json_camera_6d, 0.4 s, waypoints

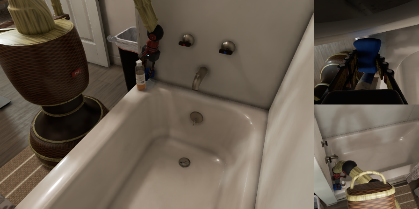R -65 -193 1238, -20 57 79, 77 60 -23, 41. Camera 1138, -2 -76 -66
{"arm": {"position": [-0.065, -0.193, 1.238], "rotation": [0.607, -0.563, 0.561, 0.769, 0.595, -0.234], "gripper": 0.041}}

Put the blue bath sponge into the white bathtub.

{"arm": {"position": [-0.032, -0.182, 1.208], "rotation": [0.894, -0.343, 0.288, 0.443, 0.774, -0.453], "gripper": 0.039}}
